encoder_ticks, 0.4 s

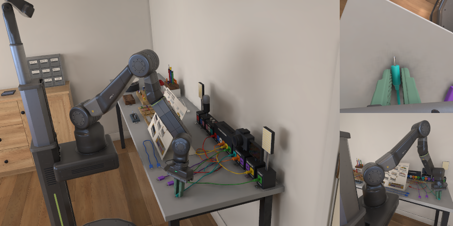R joints 42 60 86 -15 38 123, 369 -415 814, -15 -8 -99, -46 89 0, 14. Torso joints 513. Base. Camera 25 -1458 1619, 28 89 -37, 94 -33 -7
2529,2730,3030,1876,2481,3442,14,513,0,0,2048

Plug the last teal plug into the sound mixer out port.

2528,2713,3033,1881,2494,3437,0,514,0,0,2048
